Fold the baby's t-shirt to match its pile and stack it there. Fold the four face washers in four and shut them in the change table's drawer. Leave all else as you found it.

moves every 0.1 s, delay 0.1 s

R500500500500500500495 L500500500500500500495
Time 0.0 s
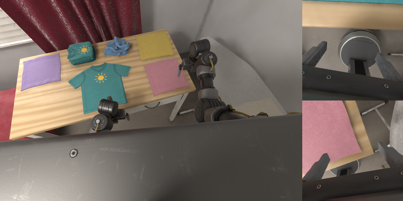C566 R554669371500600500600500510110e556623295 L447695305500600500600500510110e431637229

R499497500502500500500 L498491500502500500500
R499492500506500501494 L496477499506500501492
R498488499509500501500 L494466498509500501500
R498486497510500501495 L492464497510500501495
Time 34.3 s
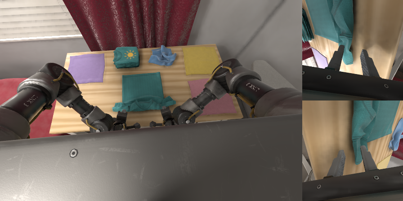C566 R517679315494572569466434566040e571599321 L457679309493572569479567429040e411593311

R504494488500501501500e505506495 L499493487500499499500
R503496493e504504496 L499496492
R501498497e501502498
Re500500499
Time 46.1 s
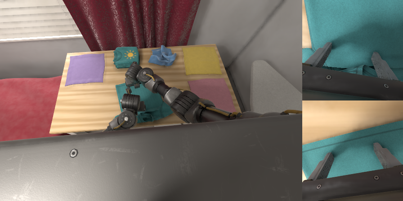C566 R472686362493597524596500529090e531616297 L473685318498598518600500509090e427635252

hold
R501501502 L500500497
R502502504 L500500494
R502502505500501500500 L500500491
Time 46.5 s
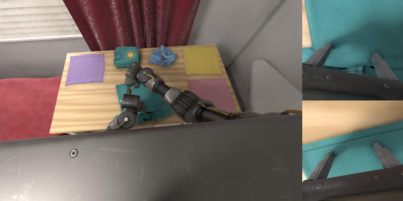C566 R472686362493597524596500529090e531616297 L473685317498598518600500509090e427635252

R502502505500502500500 L500500491
R503502506500503500500 L501500491
R503502506 L501500492
R503502506500502500500 L501500492
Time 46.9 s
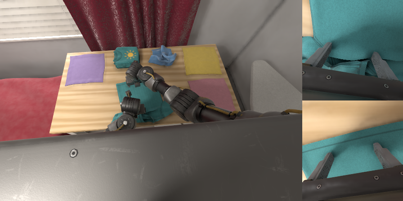C566 R473686364493597525597500526090e531615299 L474685313498598518600500509090e424635251

R504502506500502500500 L501501491
R504502507500503500500 L501500491
R504502507 L501500491
R503502507500502500500 L501500492
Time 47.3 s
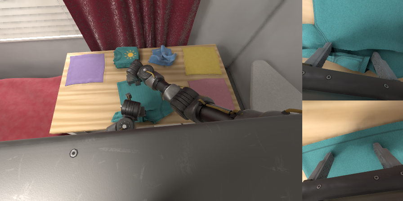C566 R474686367494597525597500523090e530614300 L474685310498598518600500509090e422635251

R503502506500502500500 L501501492
R503502506500503500500 L501500492
R504502507 L501500491
R504502507500502500500 L500500491
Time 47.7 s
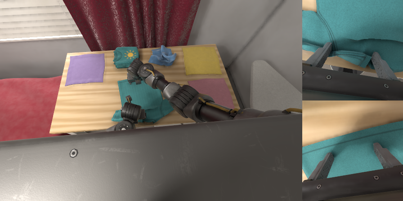C566 R475686369495597525598500520090e530613302 L474685306498598518600500509090e419635250

R504502507500502500500 L500500491
R504502506500503500500 L501500492
R504502506 L501500492
R504502507500502500500 L501500491
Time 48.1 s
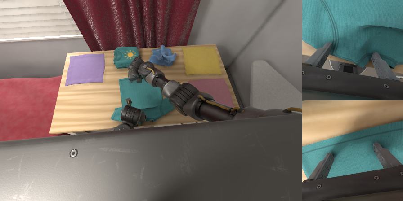C566 R476686371496597525599500517090e529611303 L475685303498598518600500509090e417634250

R505502507500502500500 L501500491
R505502507500503500500 L501500492
R505502507 L501500492
R505502507500502500500 L501500491
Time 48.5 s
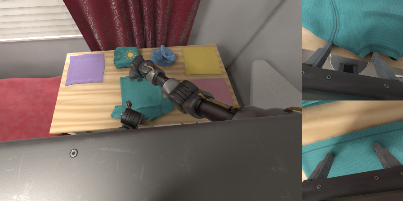C566 R477686374496597525599500514090e529610305 L475685299498598518600500509090e414634251

R505502507500502500500 L501500491
R505502507500503500500 L501500491
R505502508 L501500492
R505502508500502500500 L500500492
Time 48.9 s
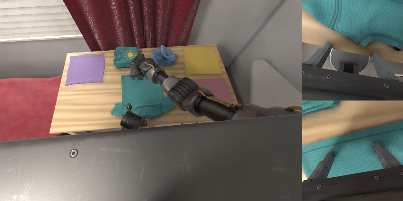C566 R479686377497597525599500511090e528608307 L475685295498598518600500509090e412633251

R505502507500502500500 L500500492
hold
L501500498
hold
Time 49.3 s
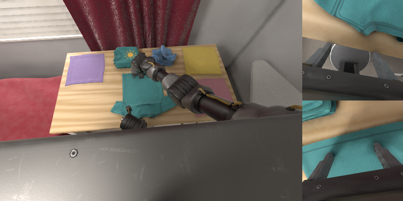C566 R480686379498597525600500509090e527606308 L476685293498598518600500509090e410633252

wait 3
L501495503
L502490505501500500500
R501502501 L503487508e498495520
L503489510501500500500e500495519
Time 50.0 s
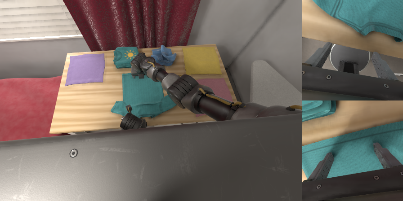C566 R480686379498597525600500509090e527606308 L476683294498598518600500509090e410632254

L504491512502500500500e503497514
L505495512
L506497515
L508500519499500500500
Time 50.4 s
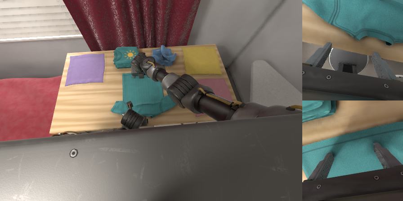C566 R481686379498597525600500509090e527605308 L477679298498598520600500509090e411631260

L512500525
L514501528499500500500
L514501529499500500500
L513502527499500500500
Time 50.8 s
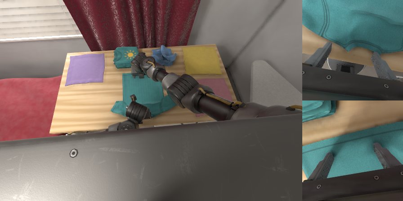C566 R481686379498597525600500509090e527605309 L482679307498598519600500509090e420633260

L510501522499500500500
L507502516
L503504510
L501507506500500500500
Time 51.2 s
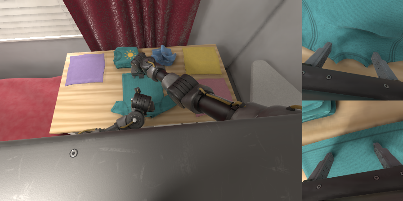C566 R480686379498597525600500509090e527605308 L486680316498598517600500509090e430633260

L500510504
L500512502
L500510501
L500508501
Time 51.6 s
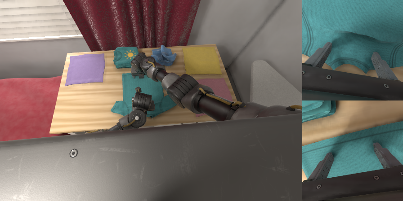C566 R481686379498597525600500509090e527605308 L486684318498599517600500509090e434634258

L500504500
hold
L500500497
L500500495
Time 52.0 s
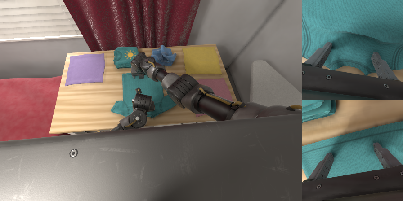C566 R480686379498597525600500509090e527605309 L486686318498598517600500509090e435634256

L500501493
L501501492
L501500490
L501500490
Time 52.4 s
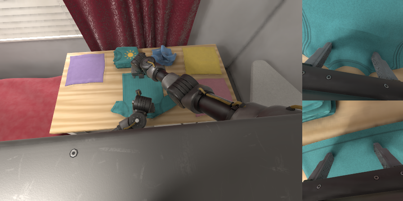C566 R480686379498597525600500509090e527605309 L486686315498598517600500509090e433634256

hold
L500501498
hold
hold
L500500500
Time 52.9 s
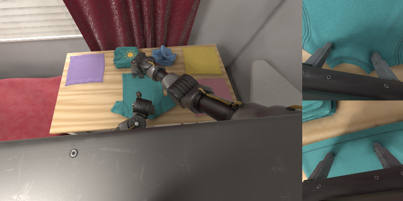C566 R480686379498597525600500509090e527605308 L486686313498598517600500509090e432634255

R501502499500501500500 L499500499500501500500
R504502498500504500500 L497501498499503500500
R508502497500506500500 L494501497499506500500
R510501497500507500500 L492501497499507500500
R511502497500507500500 L492501497500507500500
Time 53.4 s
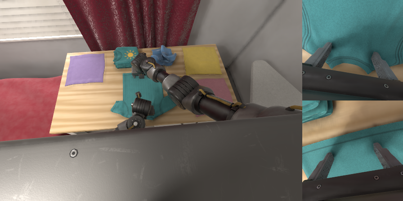C566 R482686379499597526600500505090e528607307 L485686312499599517600500505090e431635254

R511502496500508500500 L492501497499508500500
R511502496499509500500 L491501497499508500500
R511502495499509500500 L490501498499509500500
R512502495499510500500 L489501498499509500500
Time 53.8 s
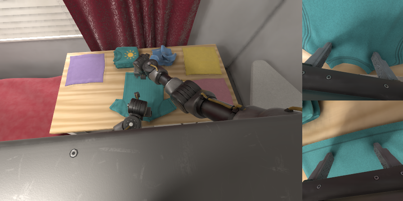C566 R486686377501597526600500495090e531610305 L482686311501599516600500495090e429635250

R513502494500510500500 L489501498499510501500
R513502494500510500500 L489501498499510501500
R514502494499510500500 L489501500499510500500
R514502494499511500500 L489501500499510500500
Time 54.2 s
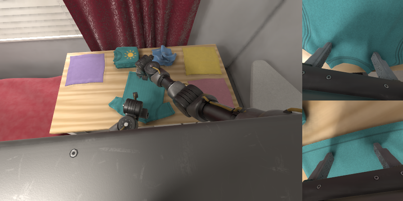C566 R490686375504597525598500481090e534614302 L478686310502599514598500481090e428636246

R514502493499512500500 L489501501499511500500
R514502493499512500500 L488501502499511501500
R514502492499512500500 L488501502498512501500
R514502492498512501500 L488501503499512501500
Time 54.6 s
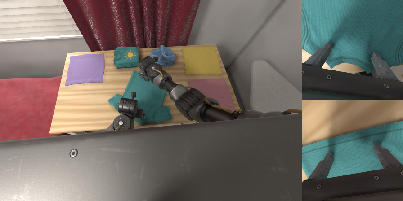C566 R496686373508597523594500466090e537617300 L473686310504599512594500467090e428636241

R514502492498512501500 L489501504499512501500
R515502492498512500500 L488501505499512501500
R514502491499512500500 L488501507499512501500
R514502491499513501500 L488501508499512501500
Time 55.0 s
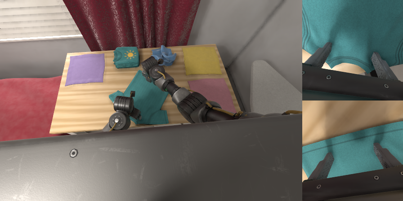C566 R501686370510598519588500452090e539619297 L469686311505599509587500451090e430637239

R513502491498513501500 L489501509499512501500
R513502491498513501500 L489501510499512501500
R513502492498513501500 L490501511499513501500
R512502492498513501500 L489501512499513501500
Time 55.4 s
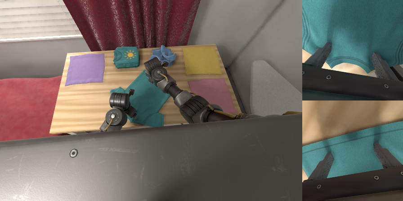C566 R506686367512598515578500437090e542622294 L464686314506600507578500437090e433637239

R511502491498513502500 L490501513499512501500
R511502491498513502500 L491501514499512501500
R511502491498512502500 L491501514499512501500
R510502491498512502500 L491501515499512501500
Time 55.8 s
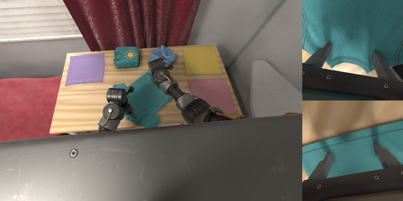C566 R510686363512599511565500424090e544623292 L460686319505600504566500425090e435636243

R509502491499512502500 L492501516500512501500
R508502492499512502500 L494501515500512501500
R507502492498512502500 L494501516500511501500
R507502492498512502500 L494501516499511501500
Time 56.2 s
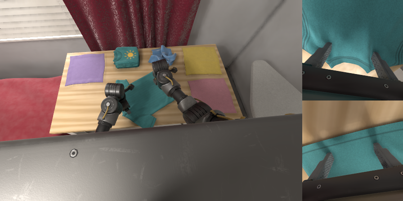C566 R514686360510599507552501415090e545625289 L457686325505600503552500415090e437636248

R506502492499511502500 L494501516499511502500
R506502492499511502500 L495501516500511502500
R505502492499511502500 L496501515500510501500
R505502491499510503500 L496501514500509500500
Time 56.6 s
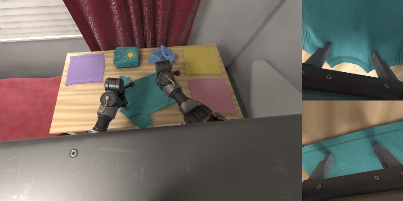C566 R516686357508600504539500408090e546627287 L455686331502600501538500408090e437634254

R504502490499510503500 L497501513500509501500
R504502489499509502500 L497501512500509501500
R504502489499509502500 L498501510500509501500
R503502490499509502500 L498501510500509501500
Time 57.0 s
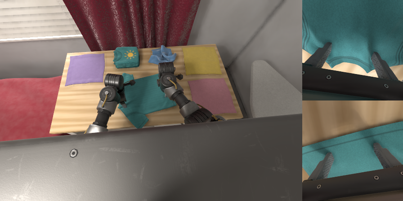C566 R518686353505600502526500403090e547628283 L453686336502600500526500403090e438633259

R503502490499508503500 L499501510500508501500
R502502490499508502500 L499501509500507501500
R502501491500507502500 L499501508500507501500
R501501493500506502500 L500501507500506501500
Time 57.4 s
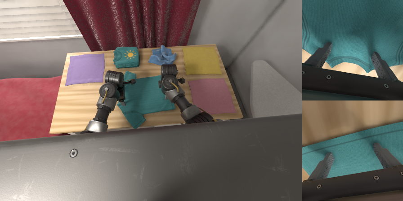C566 R519686349501600500515500401090e548630280 L453686339500600500515500401090e438632263

hold
L500501502
hold
hold
R500495500 L500494501
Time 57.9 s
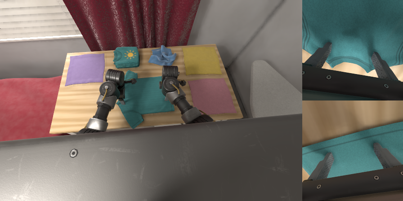C566 R519686348499600500509500400090e548631278 L453686341500600500509500400090e437631265

R500489500 L500488501
R500486500 L500486501
R500488499500500500491 L500489499500499500492
R501492497 L502492496501497499500
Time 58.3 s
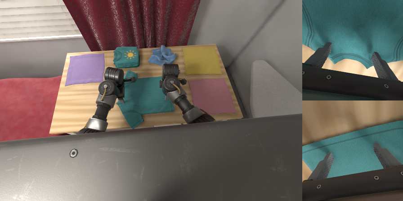C566 R519682347500600500510500400090e550631278 L453682341500600500509500400090e438631265

R502496495500500500482 L506496491501493499483
R503498490 L510497484501491499500
R505499486501500500491 L514498478501491499492
R507498483 L518498472501492499500
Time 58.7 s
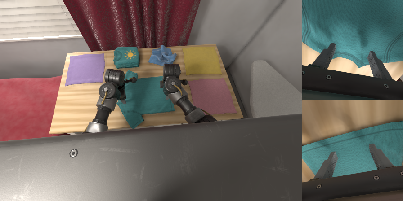C566 R520680345500600500509500400066e552631277 L455680336501600501519501402066e438632261

R508499480501500500491 L521499467501492499492
R508499478e514506480 L523499464501491499500e493506472
R509500476500500500492 L524500462501491498491e491505472
R508499476 L523500461501491498500
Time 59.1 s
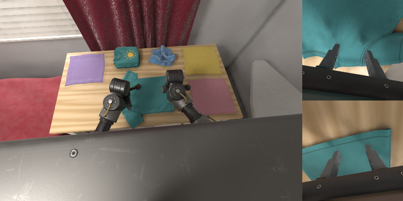C566 R523680337500600502509502400049e558634271 L464680324502600504531503405050e437635251

R508499477501500500491 L522499462501491499492
R507500478 L520499465500491499500
R506500479500500500492 L517500469500492498492
R504500482500500500500 L514500475501492498500
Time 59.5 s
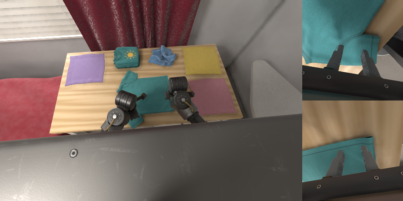C566 R526680328499600503509503400032e565635263 L473679309503600505542503410033e431636242

R504500486 L509501480501492499500
R502503489 L505503487500494499500
R501506492 L502505491
R501509494 L501508493
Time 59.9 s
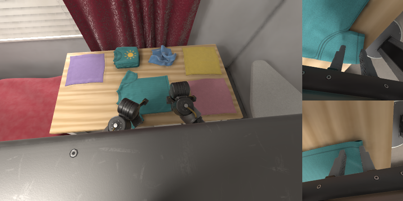C566 R528680322499600503510503401030e569636258 L476680302504600507551504414032e428637237

R501510495 L500510495
R500507496 L500508497
hold
hold
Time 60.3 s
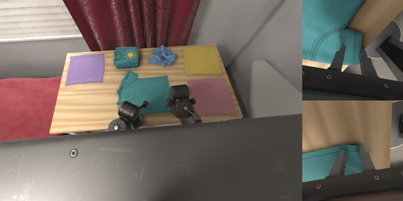C566 R528683320500600503509503400030e569636255 L476683300504600506551503414032e427637235

hold
R501503500 L501503499
R501507499 L501506498
R501509498 L501508497
R500508498 L501508498
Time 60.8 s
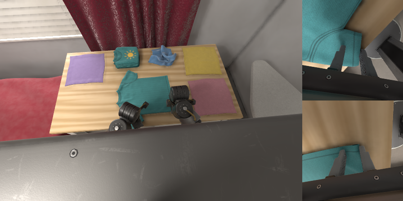C566 R528685320500600503510503401030e568636254 L476685299504600506551503414032e428637234

R500505498
R500502499501500500494 L501502500500500500495
R500502500 L500502500
R500502501500500500490 L499502501500500500490
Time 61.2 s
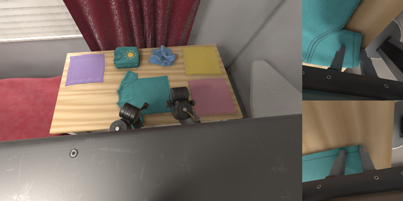C566 R528686320500600504509504401028e568636253 L477686299504600506551503414031e428637234

R500502502 L499502502
R500501503499500500496 L498502503500500500496
R500501503 L498502503
R500502503500500500496 L498502503500500500495
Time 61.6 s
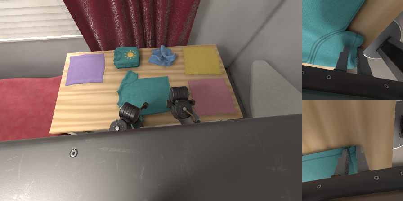C566 R528686321499600503509503401016e567636254 L476686300505600506551503414018e428637234

L498502503
R501501502500500500496 L498502503501500501496
R501502503 L498502503
R500502503500500500497 L498502503500500500497
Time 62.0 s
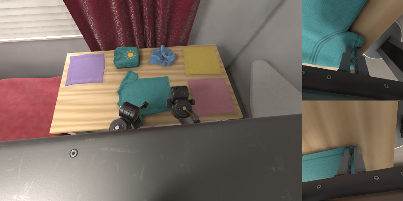C566 R528686321499600504509504401008e566636255 L476686301504600507551504414010e428637235

R500502503 L498502503
R500502502 L498502502
R500502502 L498502503
R500502503 L498502503
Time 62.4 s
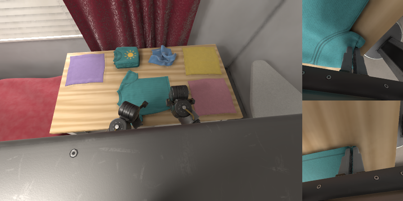C566 R528686322499600504509504401004e566636255 L475686301504600506551503414005e429637235

R500502503499500500490
hold
hold
hold
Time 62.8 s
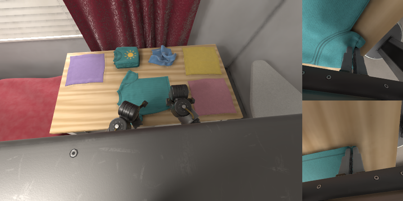C566 R528686323499600503509503400004e565636256 L475686302504600506551503414005e429637235

hold
Le495500505
hold
Le493500510
hold
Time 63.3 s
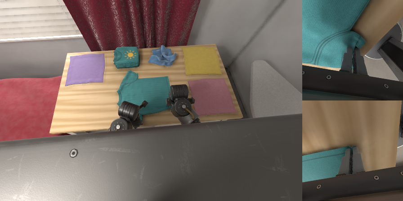C566 R528686323499600503509503400004e565636256 L475686302505600506551503414005e428637236

L499501501e494499512
R501500501 L499498501501503501500
R501499501499500500500 L499495502501506502500
R500497501498500500500 L499491503501508502500
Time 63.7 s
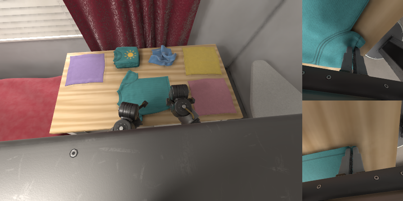C566 R528686322499600503510503400004e566636255 L475686301504600507548504413005e426636240

R500495501498500499500 L500487504502509502500
R500494502498500499500 L500486505502509502500
R500494503498500500500 L499485507502509502500
R499494504498500500500 L499484510501509502500
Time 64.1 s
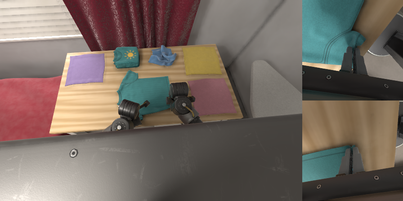C566 R528684323500600500510500400004e566636258 L475680303502600509537508408005e422636244

R499493505498500500500 L498484513501509502500
R500493507498500500500 L499484517501509502500
R500493507497500500500 L499485520502508502500
R499493508 L498486522502508502500
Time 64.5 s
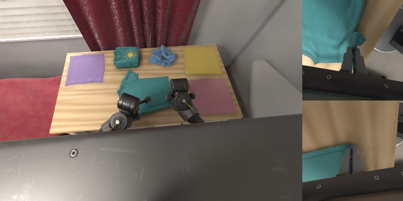C566 R528681325500600497509497400004e565636261 L474674309500599511525510404005e421635250

R499493509498500500500 L497488525502509502500
R499494510498500500500 L497490528501509502500
R499495511497500500500 L497492529501509502500
R499496511 L498495530500508501500
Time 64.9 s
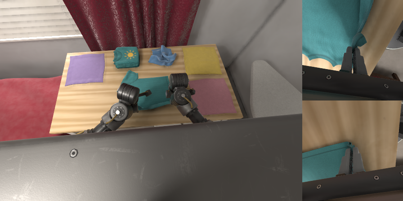C566 R527679329500600494509494401004e563635266 L473669319499599513513513402005e424634256

R499497511498500499500 L497498530499508501500
R499498511498500499500 L497501529498508501500
R499500510498500500500 L497504528498508501500
R499501509498500500500 L498507525498507500500
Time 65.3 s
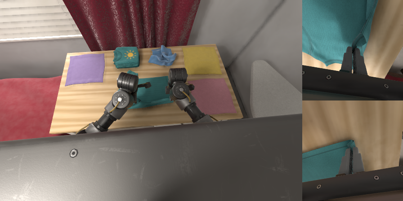C566 R527678334501600491510491401004e560634271 L472669331499599511501511401005e431633262

R499502508498500500500 L498508523498507500500
R499503508498500500500 L498510519498508500500
R499504506498500500500 L499512516497508500500
R500504505498500499500 L499513513497508501500
